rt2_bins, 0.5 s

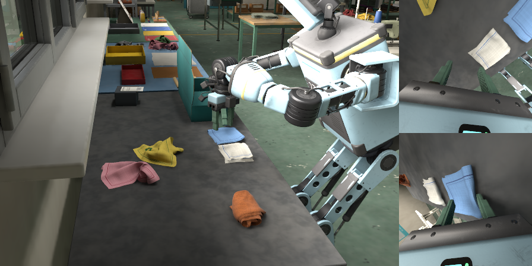R 480 -127 40, 1 62 -78, 0 -78 -62, 51. L 552 157 160, 0 0 -100, -87 -50 0, 60. Base. Camera 882 1481 710, -17 -90 -40, -98 17 2

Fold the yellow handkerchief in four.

0 131 120 160 87 129 128 116 128 128 128 128 128 128 116 128 128 128
